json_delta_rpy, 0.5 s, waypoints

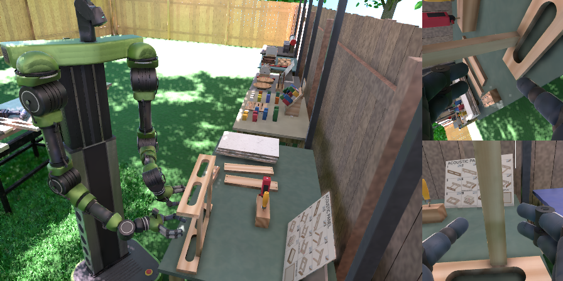R 516 78 951, 83 55 1, 55 -83 0, 55, tips 0 -36 145, 12 35 146, -12 35 146. L 383 213 957, 29 81 -51, -33 -42 -85, 54, tips 0 36 145, 12 -35 146, -12 -35 146. Base. Camera 1206 -550 1867, -58 67 -46, 73 68 6

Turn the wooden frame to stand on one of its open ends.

{"right": {"position": {"x": 9.1, "y": 6.9, "z": -0.1}, "grip": 0.44, "thumb": {"thumb_x": 0.0, "thumb_y": -0.3, "thumb_z": 0.0}, "index": {"index_x": 0.0, "index_y": 0.4, "index_z": 0.0}, "middle": {"middle_x": 0.0, "middle_y": 0.4, "middle_z": 0.0}}, "left": {"position": {"x": 10.1, "y": 46.1, "z": -21.9}, "rotation": {"roll": 24.1, "pitch": 18.7, "yaw": -18.9}, "thumb": {"thumb_x": 0.0, "thumb_y": 0.3, "thumb_z": 0.0}, "index": {"index_x": 0.0, "index_y": -0.3, "index_z": 0.0}, "middle": {"middle_x": 0.0, "middle_y": -0.3, "middle_z": 0.0}}}
